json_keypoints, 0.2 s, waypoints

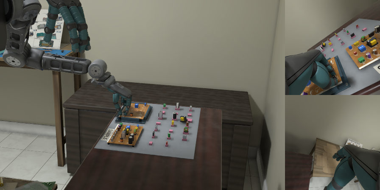R 632 -71 506, 0 0 -100, 100 0 0, 96, tips 15 -12 123, 21 106 124, 4 106 125, -13 107 122. L 226 587 28, 5 3 -100, -85 -52 -6, 1, tips 15 -35 124, 16 -56 126, 7 -45 62, -10 -43 56. Base. Camera 1262 -611 682, -58 74 -34, 78 62 2
{"right": {"points": [632.4, -71.2, 626.5, 574.4, -71.2, 506.5, 690.4, -71.2, 506.5], "thumb": [15.0, -12.0, 123.1], "index": [21.1, 105.6, 124.2], "middle": [4.0, 106.3, 125.3], "ring": [-12.5, 106.7, 121.6]}, "left": {"points": [220.1, 584.0, 148.0, 217.7, 582.1, 27.6, 235.2, 592.8, 28.9], "thumb": [14.5, -34.8, 124.1], "index": [16.2, -56.0, 126.0], "middle": [6.6, -44.8, 62.4], "ring": [-10.1, -42.6, 55.8]}, "base": [0.0, 0.0, 0.000]}

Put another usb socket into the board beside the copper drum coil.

{"right": {"points": [632.4, -71.1, 626.3, 574.4, -71.2, 506.3, 690.4, -71.1, 506.3], "thumb": [14.9, -12.0, 123.1]}, "left": {"points": [219.6, 583.9, 148.0, 216.5, 581.4, 27.5, 236.6, 593.5, 29.0], "thumb": [14.7, -32.7, 124.0], "index": [16.1, -57.8, 126.1], "middle": [6.6, -44.8, 62.3], "ring": [-10.1, -42.7, 55.8]}, "base": [-0.4, 0.6, 0.001]}
